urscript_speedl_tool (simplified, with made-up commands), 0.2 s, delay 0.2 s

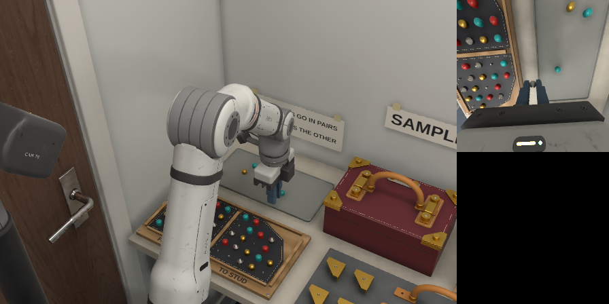R 64 987 978, 0 100 0, 54 -1 84, 13. Camera 1849, -3 65 76, 100 5 0

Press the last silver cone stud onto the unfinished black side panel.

speedl(in_tool([0.018, -0.221, 0.001, 0.00, 0.00, 0.00]), a=5)
rq_move(255)
